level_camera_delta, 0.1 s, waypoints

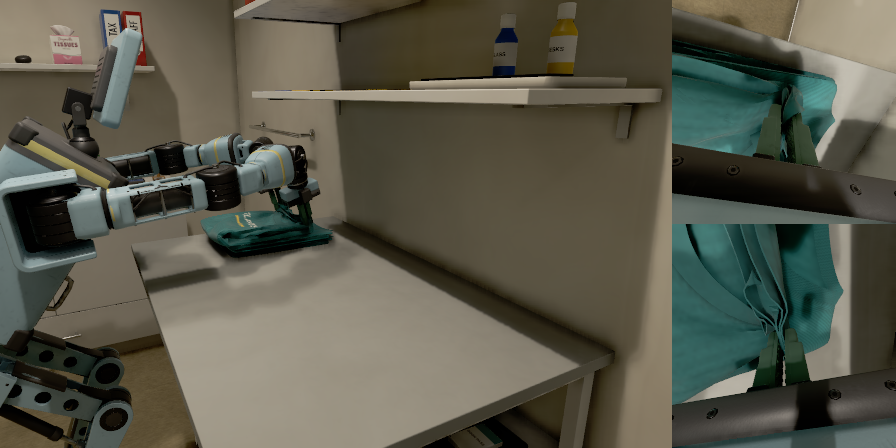R -90 381 1398, 20 96 19, 82 -27 50, 5. L -197 378 1565, 22 96 14, 84 -26 48, 8. Base. Camera 1236, 0 27 96, 100 0 0

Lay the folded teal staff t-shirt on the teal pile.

R504503501500501500495 L504504503500500500497 B500500500
